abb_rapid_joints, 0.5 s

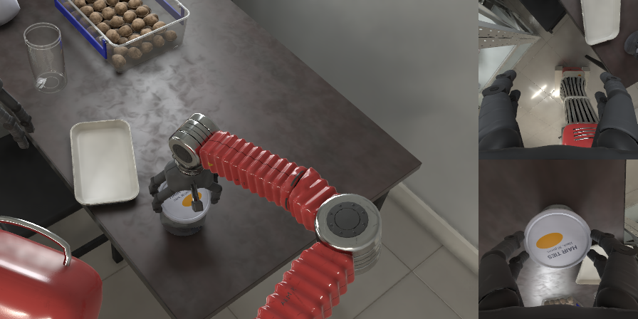R joints 115 36 -109 98 -86 70 130, 594 -153 838, 18 7 -98, -36 93 0, 101, tips 19 -60 148, 18 58 147, -18 57 147, -18 -59 146. L joints 127 39 -93 91 -68 104 -36, 533 203 1045, 0 0 -100, 0 -100 0, 126, tips 18 74 147, 18 -74 147, -18 -74 147, -18 74 147. Torso joints 289. Camera -190 -226 1950, 63 -2 -78, 9 -99 10
T_ROB_R: MoveAbsJ [115.5,36.1,-109.1,97.8,-85.5,70.3,129.5], vmax, fine, tool0;
T_ROB_R: g_MoveTo 101.3;
T_ROB_R: Set_thumb [19.0,-59.8,147.5];
T_ROB_R: Set_index [18.4,57.5,147.0];
T_ROB_R: Set_middle [-18.4,57.3,147.0];
T_ROB_R: Set_ring [-18.4,-59.1,146.4];
T_ROB_L: MoveAbsJ [127.4,38.8,-92.6,90.7,-67.9,104.3,-35.8], vmax, fine, tool0;
T_ROB_L: g_MoveTo 126.1;
T_ROB_L: Set_thumb [18.4,74.0,146.6];
T_ROB_L: Set_index [18.4,-74.1,146.5];
T_ROB_L: Set_middle [-18.4,-74.1,146.5];
T_ROB_L: Set_ring [-18.4,74.1,146.5];
Set_torso [289.5];

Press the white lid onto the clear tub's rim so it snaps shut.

T_ROB_R: MoveAbsJ [114.2,32.4,-108.7,91.2,-81.7,73.8,125.7], vmax, fine, tool0;
T_ROB_R: g_MoveTo 86.3;
T_ROB_R: Set_thumb [18.6,-35.3,148.0];
T_ROB_R: Set_index [18.4,19.0,145.0];
T_ROB_R: Set_middle [-18.4,18.8,145.0];
T_ROB_R: Set_ring [-18.4,-18.0,144.4];
